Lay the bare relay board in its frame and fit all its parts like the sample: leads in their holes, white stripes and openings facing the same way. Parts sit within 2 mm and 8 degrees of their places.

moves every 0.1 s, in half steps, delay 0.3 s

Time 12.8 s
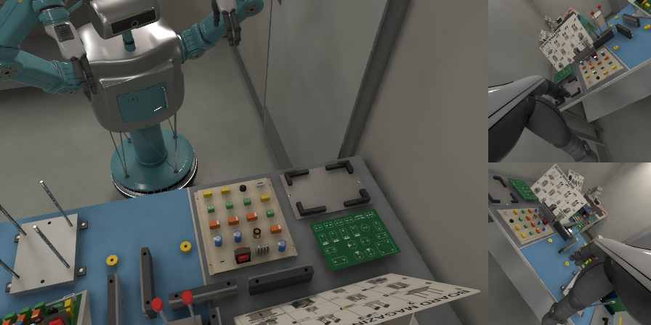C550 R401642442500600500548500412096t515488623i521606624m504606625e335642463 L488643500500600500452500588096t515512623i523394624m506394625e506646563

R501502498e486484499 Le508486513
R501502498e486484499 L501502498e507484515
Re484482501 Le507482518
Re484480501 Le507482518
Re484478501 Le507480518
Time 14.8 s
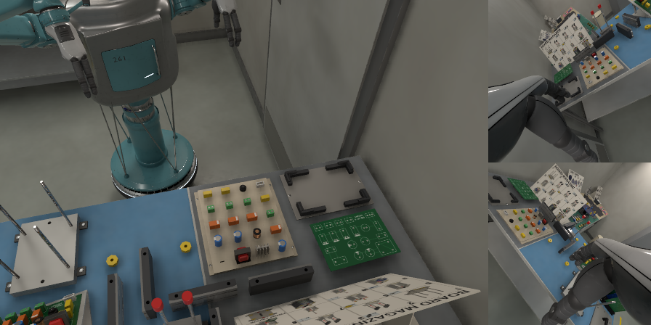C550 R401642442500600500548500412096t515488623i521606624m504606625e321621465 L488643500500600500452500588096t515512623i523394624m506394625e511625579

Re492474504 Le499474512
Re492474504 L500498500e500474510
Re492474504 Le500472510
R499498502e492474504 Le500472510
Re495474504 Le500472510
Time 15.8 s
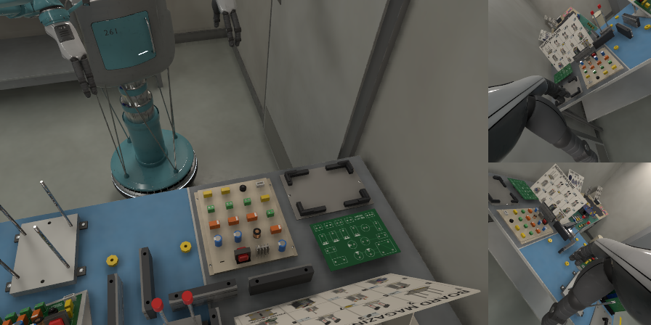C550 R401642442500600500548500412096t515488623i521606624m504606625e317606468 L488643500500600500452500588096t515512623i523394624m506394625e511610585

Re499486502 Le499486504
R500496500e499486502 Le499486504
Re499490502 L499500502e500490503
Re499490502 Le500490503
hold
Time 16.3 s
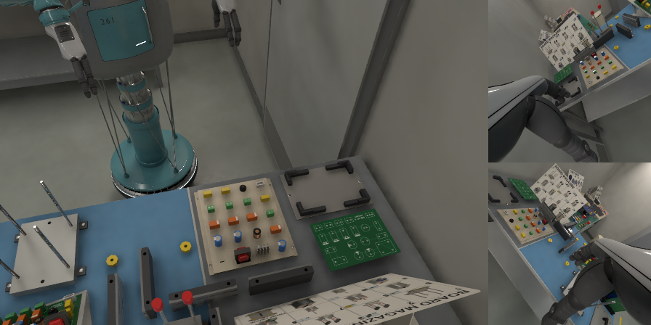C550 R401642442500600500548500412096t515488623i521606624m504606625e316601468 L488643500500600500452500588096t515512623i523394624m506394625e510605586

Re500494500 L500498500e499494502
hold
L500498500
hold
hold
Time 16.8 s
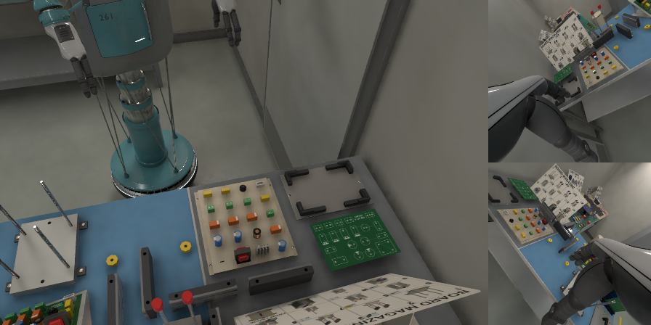C550 R401642442500600500548500412096t515488623i521606624m504606625e316599468 L488642500500600500452500588096t515512623i523394624m506394625e510603587

R509510512501504498500t500502501i500498501m500498500 L502512497500502500500t500498501i500505501m500502500
R519526524501508496500t500507501i500493501m500492500 L504528495t500493501i500511501m500508500
R533544536501510496500t500511501i500489501m500488500 L508544493500504500500t500488501i501514501m500512500
R543556546504514495500t500512500i500487500m500488500 L510554490500506500500t500487501i501512500m500512500
R551570555504518495500t500512500i500489500m500488500 L511568488500506500500i500511500m500512500
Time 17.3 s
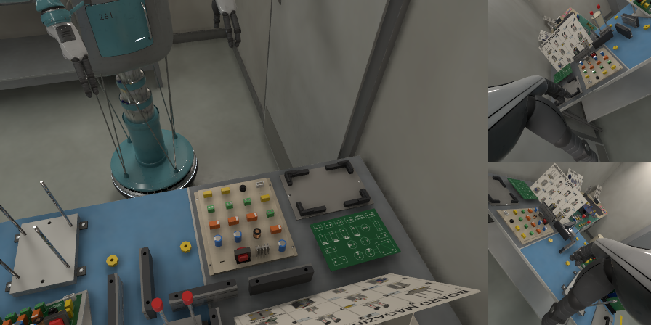C550 R403645444501600500545500411096t515491624i521602625m504603625e317599468 L488645499500600500453500588096t515510624i523401625m506397625e511604586

R558580563503520492500t500512500i500489500m500488500 L512578487500506500500i500511500m500512500
R560582567502522491500t500514500i500488500m500488500e586524491 L511582485500508500500t500497498i500511500m500512500e505526494
R559582568503522490500t500513500i500489500m500488500e592530496 L511582485498508499500t500492499i500512500m500512500
R559582568504522491500t500511500i500489500m500488500e595540503 L511580485498508499500t500490500i500505500m500512500
R559582568504520491500t500501500i500498500m500499500e596546508 L512580487500508500500t500489500i500505500m500505500
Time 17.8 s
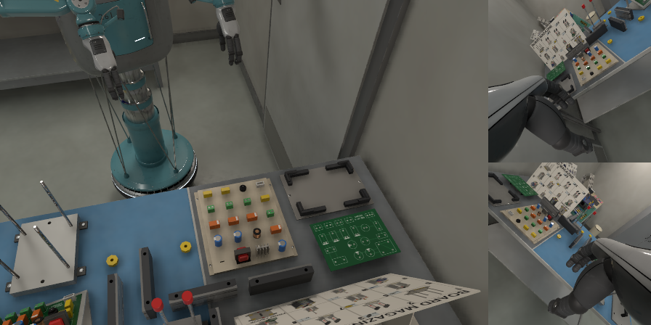C550 R417663459507600502530500405057t515510624i521583626m504583625e335605465 L491664496500600501458499591063t515496625i524420626m506417625e512611585

R553574559503518492500t501512498i500491498m500496499 L512574487500506500500t500489500m500504500
R547562552503516492500t500502500i500497500m500497500 L511562488497506500500t500498500i500503500
R535550540502514494500t499500500i500499500m500499500 L506548492t500489498i499507498m500508498
R525536531501510496500t500509498i500493499m500495499 L505534494500504500500t500497500i500500499m501501500
R514518515t500500501i500501500m500499500 L502518497500502500500t500493499i500502499m500502499
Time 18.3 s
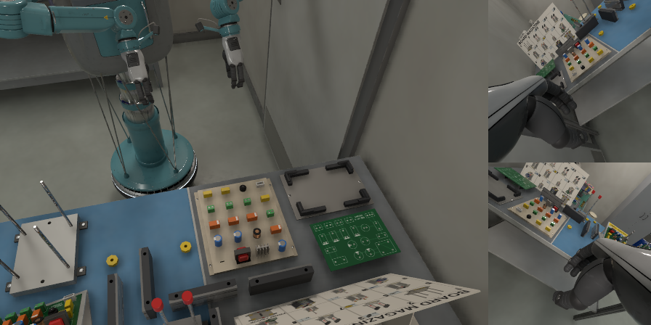C550 R430682474514599503514501401034t516523624i521571625m504574625e354613466 L494682493500600501464500593039t515482624i524428626m506427625e512617582

R504506505t501505500i500497500m500497500 L501506498t500501501i500497501m500497501
Rt500495501i500504501m500501501 Li500498501
hold
Rm500501500
Le500520503
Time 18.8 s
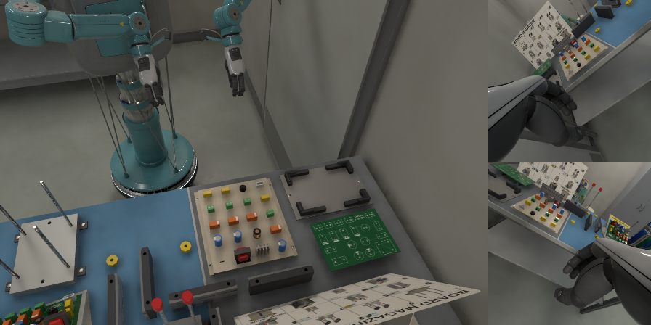C550 R435688480517598503509501400028t516526624i521569625m504570625e364620469 L495688492500600500466500594033t515477624i524430625m506429625e512621581

Le501542508
Le501554513
Le497556510
L500500500e496556509
Le492554507
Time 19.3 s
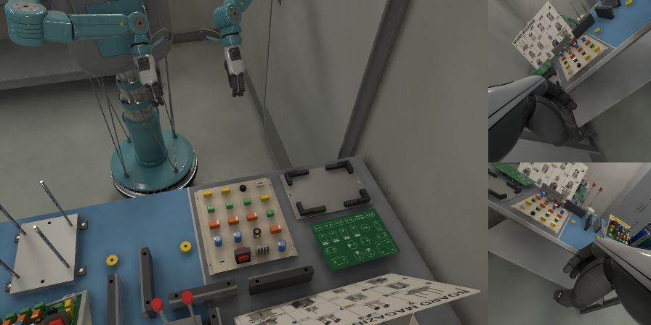C550 R435688480517598503509502400033t515523624i521571625m504571625e364620469 L494688492500600500466500594034t515478625i524429625m506429625e513628582

Le489556505
Le488556503
Le484558501
Le480560497
Le475562497
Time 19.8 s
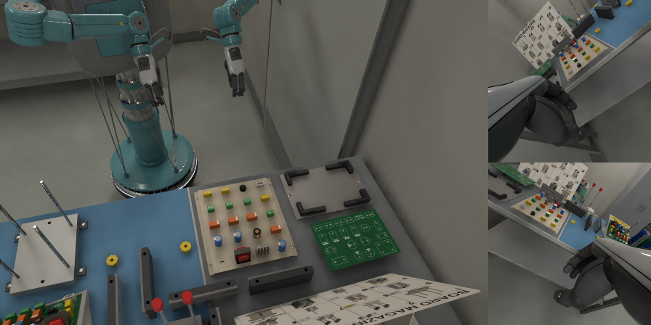C550 R435688480517598503509502400033t515523624i521571625m504571625e364620469 L495688492500600500465500594034t515478625i524429625m506429625e511640584

Le472562494
Le467564491
L498500499e461566486
Le455566484
Le448564479
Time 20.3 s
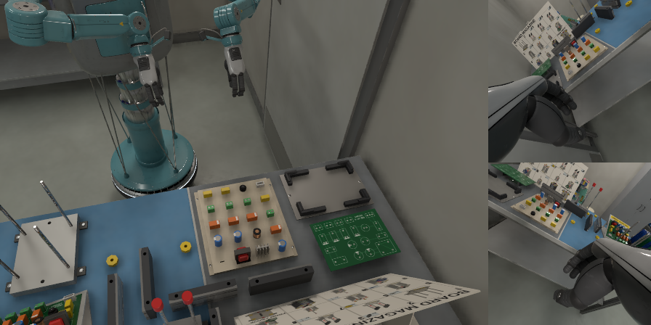C550 R435688480517598503509502400033t515523624i521571625m504571625e364620469 L495688492500600500466500594034t515478625i524429625m506429625e504659583

L500500500e442562475
Le437558471
Le433552466
Le430546464
Le426540458
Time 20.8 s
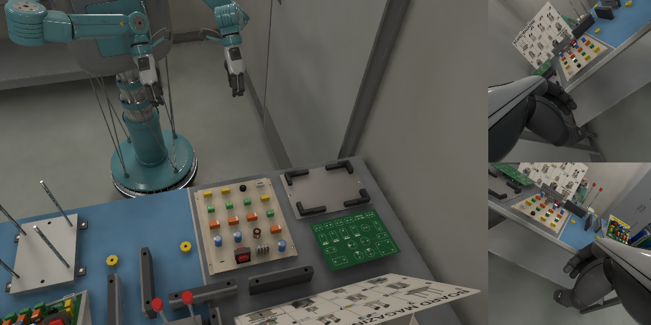C550 R435688480517598503509502400033t515523624i521571625m504571625e364620469 L495688492499600500466500594034t515478625i524429625m506429625e490676577

Le423532456
Le424524454
Le446512468
hold
hold
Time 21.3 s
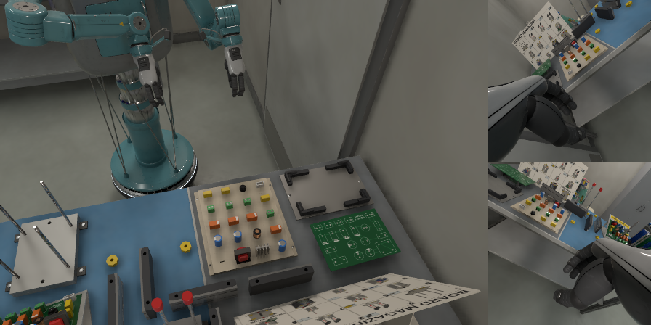C550 R435688480517598503509502400033t515523624i521571625m504571625e364620469 L495688492499600500465500594034t515478625i524429625m506429625e470686567

hold
hold
hold
B505501500
B513503501
B521506501
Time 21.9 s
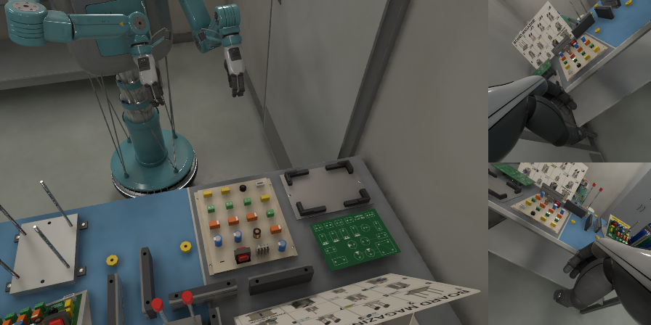C550 R435688480517598503509502400033t515523624i521571625m504571625e364620469 L494688492500600500465500594034t515478625i524429625m506429625e467686565

B529508501
B537509501
B544511502
B550513502
B555514502
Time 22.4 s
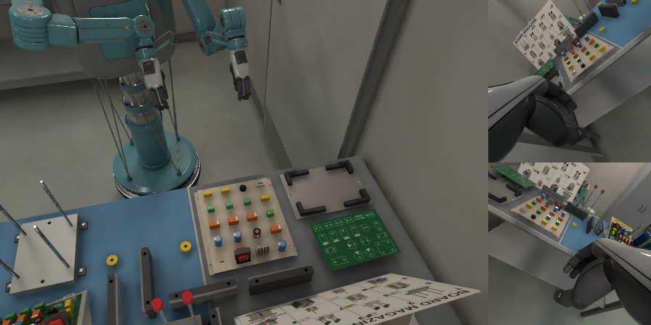C550 R443688472517598503509501400033t515523624i521571625m504571625e373620459 L502688485500600500465500594034t515478625i524429625m506429625e476686556

B559515502
B563516503
B566517503
B567518503
B567518503
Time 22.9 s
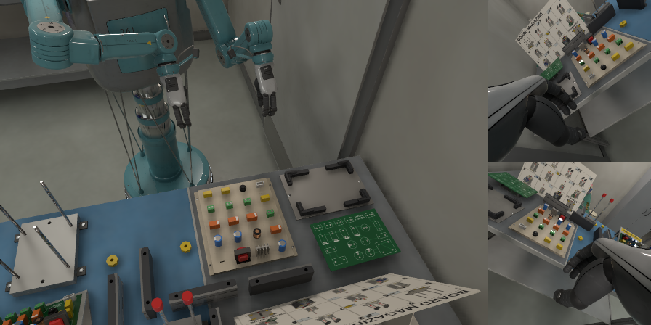C550 R464688451517598503510501400033t515523624i521571625m504571625e395620436 L523688463500600500464500593034t515478625i524429625m506429625e498686534

B567518503
R500500500 B566517502
B564516502
B560515503
B555514503
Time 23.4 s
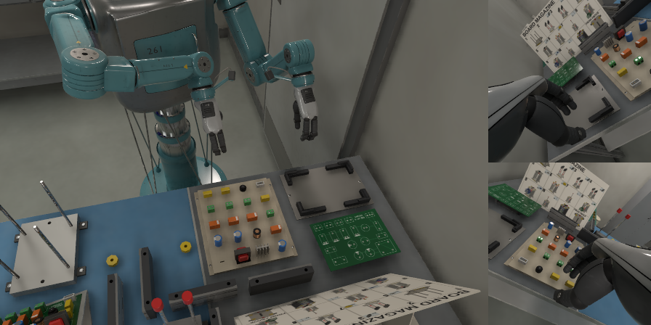C550 R489688427517598503511502401033t515523624i521571625m504571625e418620414 L548688440500600500463500593034t515478625i524429625m506429625e519686513

B549513502
B543511501
B537510501
B530508501
B522505501
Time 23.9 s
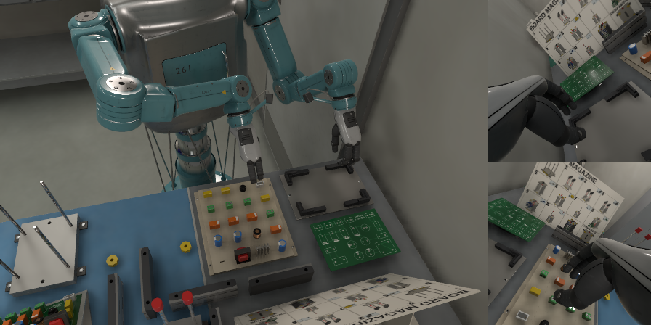C550 R514688402517598504512502401033t515523624i521571625m504571625e445620387 L573688416500600500463500593034t515478625i524429625m506429625e546686487

B513503501
hold
hold
hold
hold
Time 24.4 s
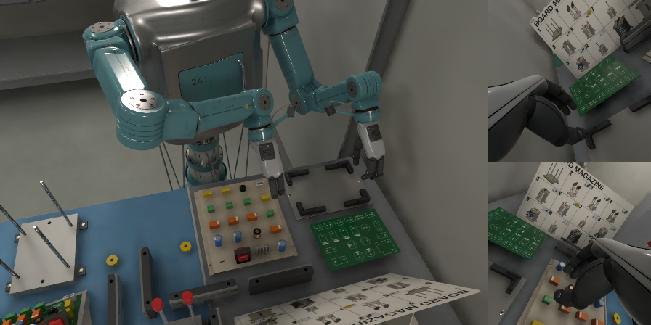C550 R524688393517598504512502401033t515523624i521571625m504571625e453620380 L583688407500600500462500593034t515478625i524429625m506429625e553686479

hold
hold
hold
R506502492 L506502492
R514504481 L514504481e520490497
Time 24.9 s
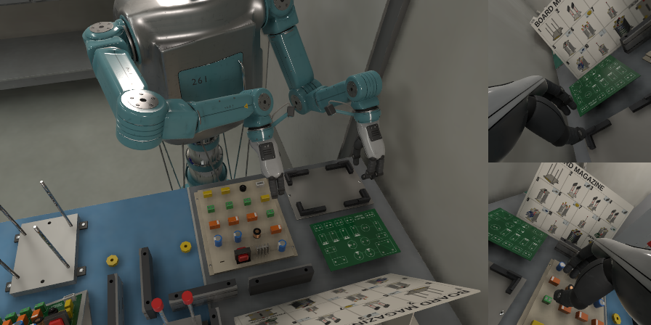C550 R524688393517598504512502401033t515523624i521571625m504571625e452620380 L582688407500600500462500593034t515478625i524429625m506429625e553686480

R526506467500498500500 L525506469500498500500e537480500
R538508456 L534508458e547472497
R547514443500498500500 L543514448500498500500e536468482
R552522432500498500500 L551522438
R555528429 L552528432498498499500
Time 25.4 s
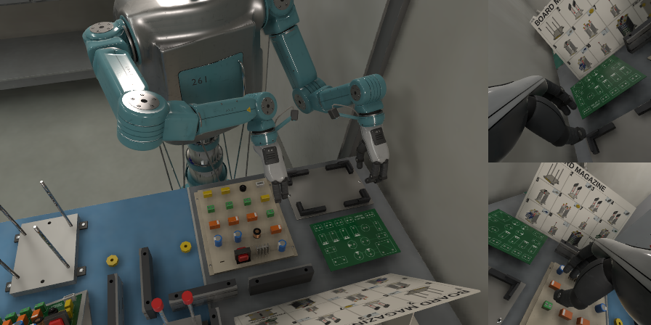C550 R528689388517599504513502401033t515523624i521571625m504571625e454621381 L586689402500600500461500592034t515478625i524429625m506429625e560682479

R555532431501498498500 L551534433
R552542436e537534524 L547544440498498499500
R548552441498498499500 L542552446e516464472
R536558454e530554530 L531558461498498499500e513472482
R524558471498498499500e519564529 L522556477
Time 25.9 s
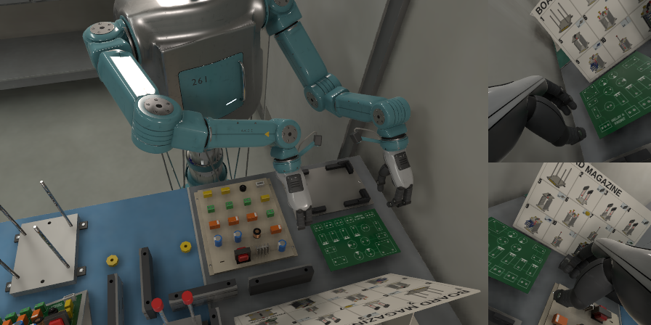C550 R542696371516599505514503401033t515523624i521571625m504571625e461629385 L599696386500600501460499592034t515478625i524429625m506429625e564672468

R511548485e507558520 L508546486
R504536495e499542514 L500534493
R500520500 L500520500498498499500
hold
R500502500
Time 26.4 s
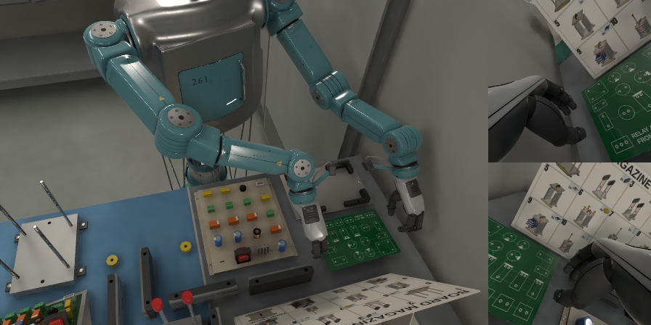C550 R548709362516599505516503401033t515523624i521571625m504571625e466642392 L605709378500600500459499591034t515478625i524429625m506429625e565668465

hold
hold
R500512500 L500512497
R500524500 L500524497500502500500
R500530500e501528513 L500528497
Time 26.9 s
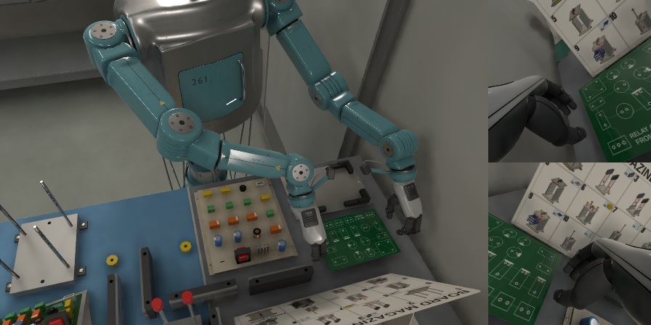C550 R549711362516599505516502401033t515523624i521571625m504571625e466643392 L605711379500600500458500591034t515478625i524429625m506429625e564669465

R502526501e501528513 L497526498
R508516503e505520516 L491516498
R512506504e511510515 L488508496
R514500505e510508517 L488500496
R510500503 L490500497
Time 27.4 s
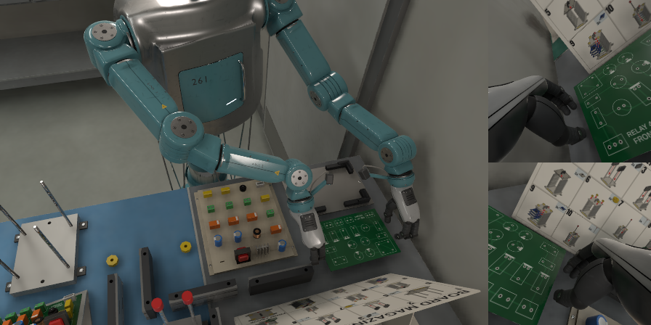C550 R549717362516599505516502401033t515523624i521571625m504571625e467648395 L605717378500600500459500591034t515478625i524429625m506429625e563669465

R506498502 L492498497
R505494504 L494496498
R504488505 L494488501i501500500
R502480511 L492482507
R496478532t503499500 L487482528
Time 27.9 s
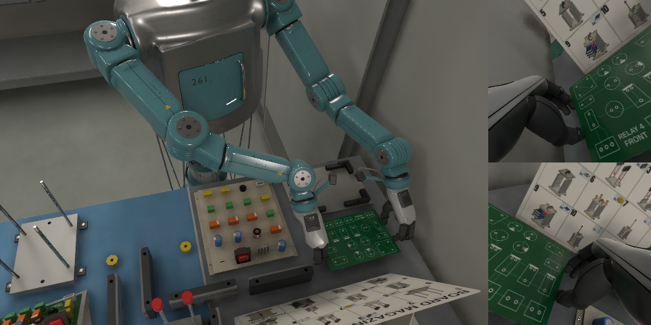C550 R551717363516599505515502401033t513523624i521571625m504571625e469649397 L603717378501600500459500591034t514478625i523429625m506429625e563670465

R491482556 L483484550500502503500
R485488581501500498500t504499500i501500500 L478490573t502500500
R482492599501502498500e479522495 L474494590
R479496606e488528503 L471498598500504500500i501501500
R479500606t504500501 L469500599t503500500
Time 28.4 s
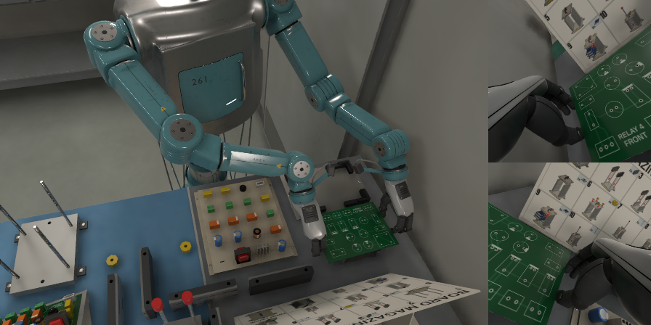C550 R549714368516599504515502401034t513522624i521571625m504571625e466649394 L602713383501600500459500591034t514478625i523428625m506429625e563675471

R479504606500500500500 L469504599i502501500
R480506605500502500500t505500501i501501500 L472508596502502504500
R484510593e505538531 L474512583502504504500
R488512573 L477516565
R494516545t505499500 L483520540t503501500
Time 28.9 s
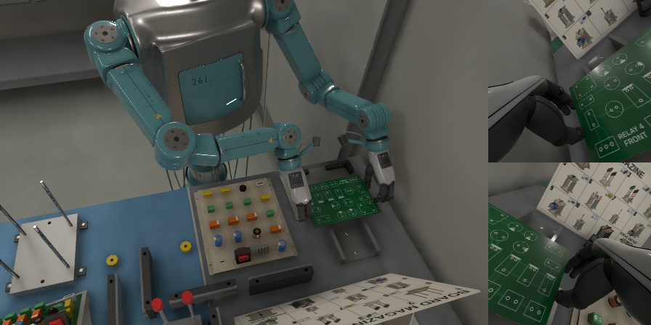C550 R543713394517599504514502401034t514522624i521571625m504571625e462655394 L596713408501600499460501592034t514477624i524428626m506429625e562687495

R499516522 L488520516
R503512510t505499500 L492512504
R504504505501500498500
L493500500i500501500
Rt505499500
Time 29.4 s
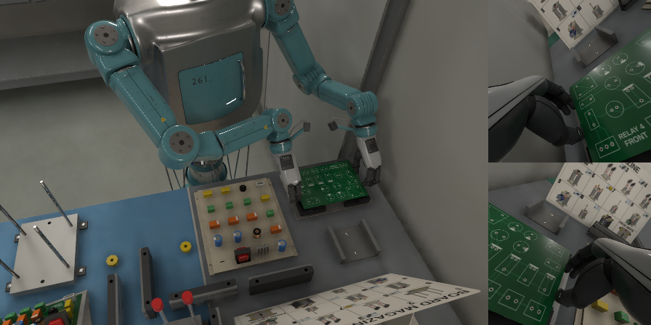C550 R539717409516599504513502401034t514523625i521571625m504571625e463662400 L592717423500600500461500592034t515477624i524429626m506429625e559690509

Rt506499500i501500500 Li500501499
R505502504 L494504498t503501500
R505506504 L494508498
R505510504 L494512498500502500500
R505512504e500514510 L494514498
R499508502 L497510500499502502500
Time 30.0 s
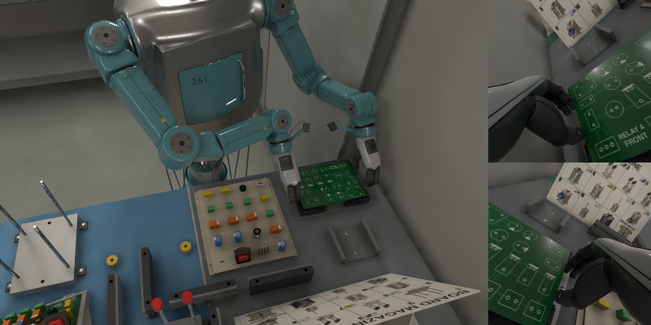C550 R539718410517599504513502401034t515522624i521571625m504571625e463663400 L592718423500600500461500592034t515478624i524429625m506429625e559690510

R494500501 L503504502i501500501
R493494500 L506496502
R491490498 L509492502
R493470500i499500500 L506482502
R496450499t499500500 L502474501t499500500i499500500
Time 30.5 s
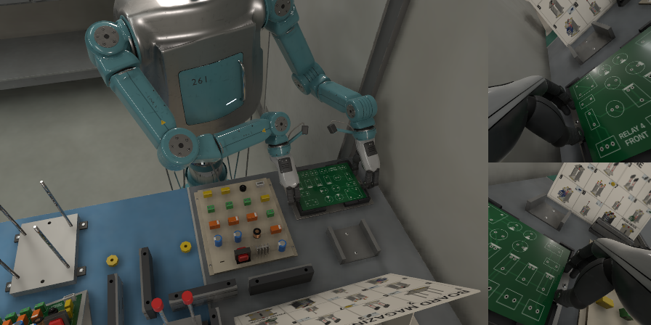C550 R538720410517598504513502401034t517522624i522571625m504571625e461665401 L593720423500600500462500593034t516478624i524429625m506429625e558690510

R490426493500496503500t496500500 L500464500t498499500
R477414483498490506500t496501500e488458462 L499456502500498500500
R459410468498488506500t497501500e469452448 L492450507500496500500
R440416456498486506500e449456441 L486452512500494500500t499500500
R426428448497482508500t499500500e433456439 L479456519500494500500
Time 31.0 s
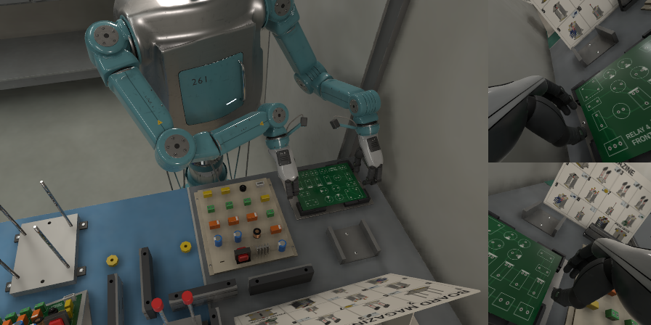C550 R536710409517598505514502401034t518522625i521571625m504571625e460662397 L594715423500600500462500593034t517478624i524429626m506429625e561689510

R421438445496482509500e423448439 L471462523502494501500
R418444440497482508500e411448445 L464470528502494501500
R416450438497482508500e400454454 L462476532500492500500
R412456438498480509500 L462480532500492500500
R412460438497482510500 L462482532502492501500
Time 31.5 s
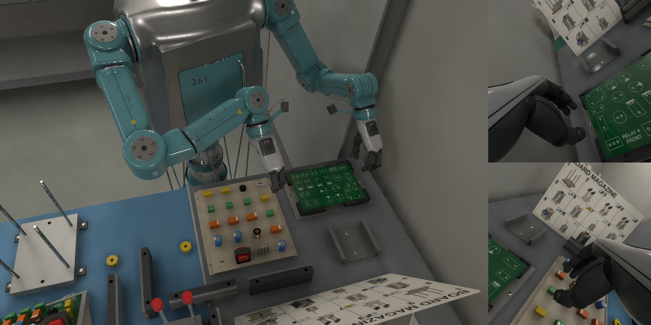C550 R519688396510599503529500404034t515523624i521571625m504571625e442647379 L588702428500600500457500590034t515477624i524429626m506429625e561689511

R415466440497482508500 L462488532502494501500
R421470442497484508500 L463490530500494500500
R433478453498486506500 L468494526500494500500
R449484465498488506500e434476506 L477496521
R473492480e463482503 L488498509502498501500
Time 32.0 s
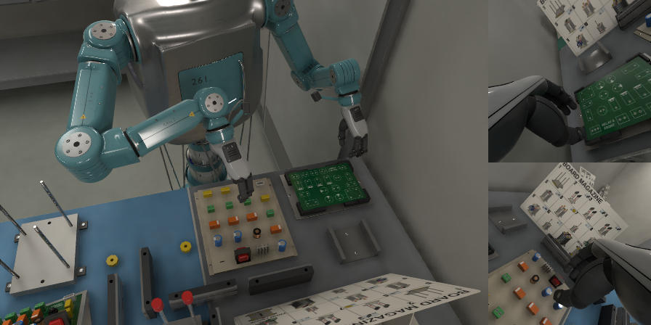C550 R498678382504600502544500410034t515523624i521571625m504571625e418639374 L579697435500600499452500588034t515477624i524429626m506429625e557690515

hold
R501500498500500500500
hold
R500500500 B499499499
B496493490
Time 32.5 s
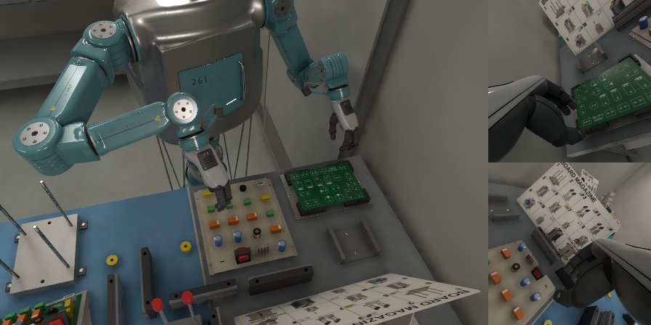C550 R487674374500600500551500414034t515523624i521571625m504571625e404634374 L574696440500600500449500586034t515477624i524429626m506429625e555691518

L499500502 B491482474
B485470457
B481461445
L496498499 B478456438
B478457438
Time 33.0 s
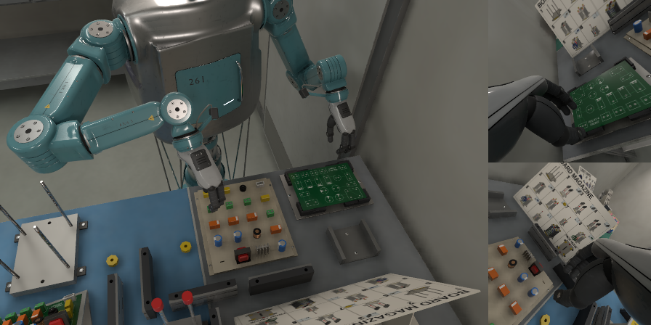C550 R480674373500600500548500412034t515523624i521571625m504571625e396634377 L569697436499600500452500588034t515477624i524429626m506429625e552691515

B480462445
B485471458
B491483475
hold
hold
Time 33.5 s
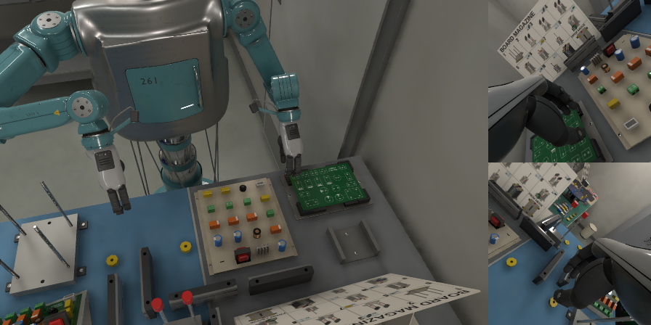C550 R424674373501600500526500404034t515523624i521571625m504571625e342634397 L526696413500600500474500597034t515477624i524429626m506429625e528691493

hold
hold
hold
hold
hold
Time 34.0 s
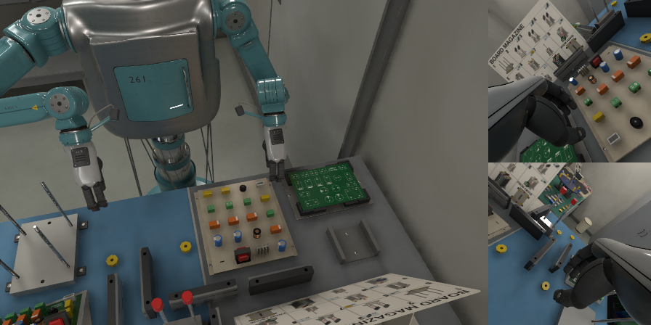C550 R419674374500600500524500403034t515523624i521571625m504571625e340634399 L522697411500600500476500597034t515477624i524429626m506429625e526691492

L494504505t500496500i500505500m500505500
L486510512i500506500
L480520520t500496500m500505500
L479530522i500502499m500501499
L480544520t500491498i500505498m500504498
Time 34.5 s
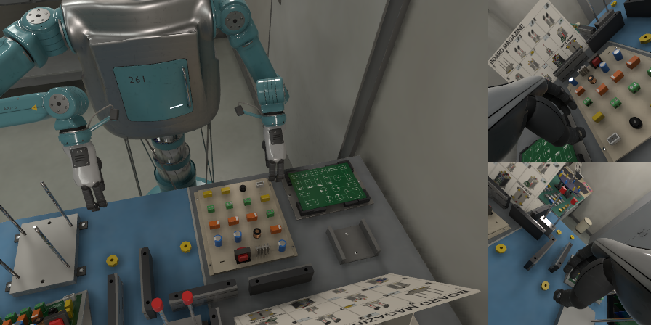C550 R419674373500600500524500403034t515523624i521571625m504571625e340634399 L521697412500600500477500597029t515476624i524431626m506431625e525692493

L483556517t499500500i500501500m500501500
L489562512t500496499i500502500m500503500
L492562507t501492498i499504499m500504499
L496552502t500502501i500498501m500499501
L500540500
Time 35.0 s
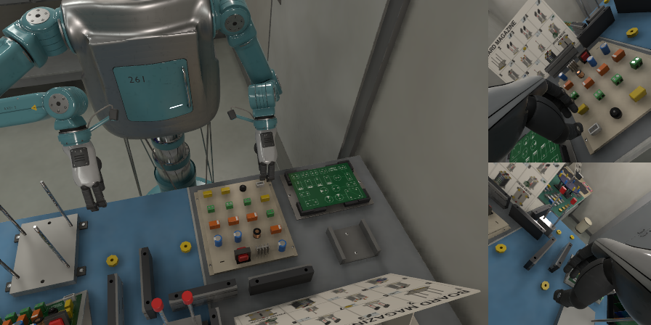C550 R419674374500600500524500403034t515523624i521571625m504571625e340634399 L516706417500600500477500597018t515469623i524437624m506436624e521693503

L500528500i501496501
L500516500
L500506500
L500502500500498500500
hold
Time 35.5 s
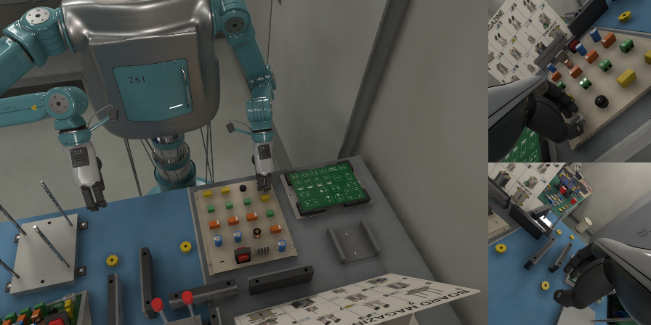C550 R419674374500600500524500403034t515523624i521571625m504571625e340634399 L515719417500600500477500597021t515471624i524435626m506435626e517693510

hold
Lt500496500i500503500m500503500
Lt500494500i500505500m500506500
Lt500494500i500506500
Lt500495500i500506500m500506500
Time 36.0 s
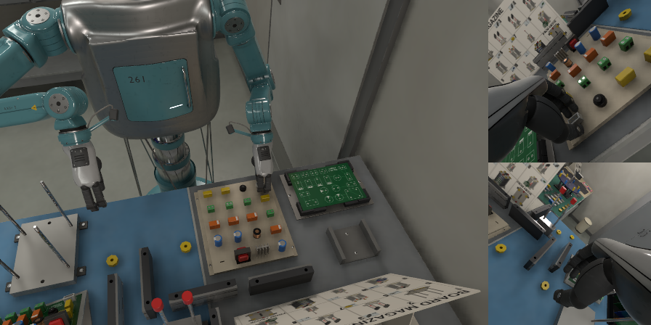C550 R419674374500600500524500403034t515523624i521571625m504571625e340634399 L515720417500600500476500597021t515471625i524435626m506436626e517693510

Lt500495500i500506500m500506500
L500498500t500500499m500501500
L500492500t501494498i499502499m500502498
L504482501t501489496i499503498m500504497
L519472504t501486496i499504498m500506497
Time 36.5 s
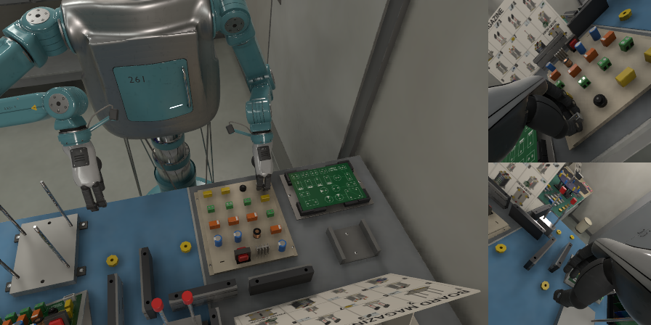C550 R419674374500600500524500403034t515523624i521571625m504571625e340634399 L515719417500600500476500597009t515467625i524443626m506443626e517693510

L537466510i499505498
L565468516
L586474521i499506498
L598480525
L603486526
